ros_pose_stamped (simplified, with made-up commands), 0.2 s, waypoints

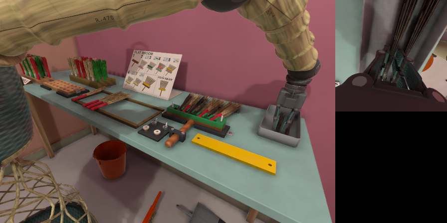R 899 -644 28, 0 0 -100, 11 -99 0, 19. Base. Camera 175 -690 355, 65 62 -45, 70 -72 2
pose: {position: {x: 0.8986, y: -0.6443, z: 0.0284}, orientation: {x: -0.998, y: -0.057, z: 0.000, w: 0.001}}
gripper: {position: 0.0188}
base: {forward: 0.0000, left: 0.0000, turn_left: 0.000}

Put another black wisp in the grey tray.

pose: {position: {x: 0.8977, y: -0.6437, z: 0.0443}, orientation: {x: -0.998, y: -0.057, z: -0.001, w: 0.000}}
